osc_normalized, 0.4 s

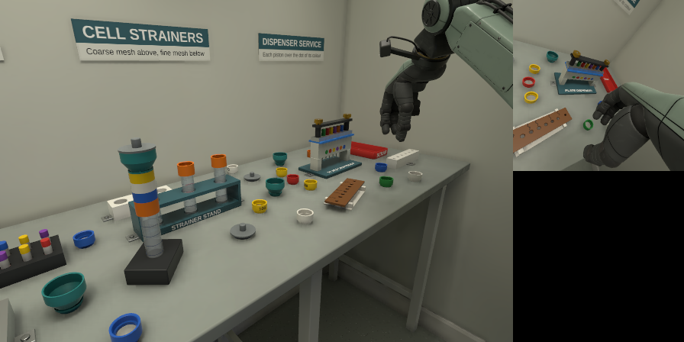R 617 -139 183, 0 0 -100, 82 -57 0, 51, tips 20 21 149, 31 91 150, 8 91 150, -14 48 79. Base. Camera 178 454 320, 84 -43 -33, -46 -89 -3

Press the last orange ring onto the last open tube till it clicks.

[0.000, 0.004, 0.000, 0.000, 0.000, 0.000, 0.11, 0.000, 0.000, 0.000, 0.000, 0.000, 0.000, 0.000, 0.000, 0.000, 0.000, 0.000, 0.000, 0.212, -0.003, -0.048]
